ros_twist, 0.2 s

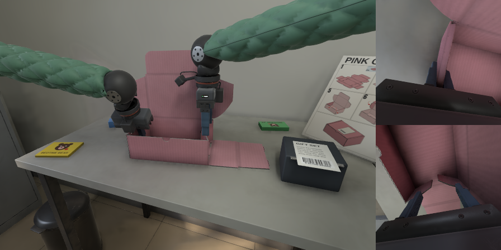R 768 -111 87, 2 0 -100, 100 8 2, 78. L 745 110 27, 39 3 -92, 8 -100 0, 9. Base. Camera 225 -214 321, 88 27 -39, 28 -96 -3

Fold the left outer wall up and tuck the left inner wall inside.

right_twist: {linear: {x: 0.002, y: -0.002, z: -0.002}, angular: {x: 0.00, y: 0.00, z: 0.00}}
right_gripper: {position: 0.078}
left_twist: {linear: {x: 0.001, y: 0.014, z: 0.004}, angular: {x: 0.00, y: 0.00, z: 0.00}}
left_gripper: {position: 0.000}
cmd_vel: {linear: {x: 0.000, y: 0.000}, angular: {z: 0.00}}
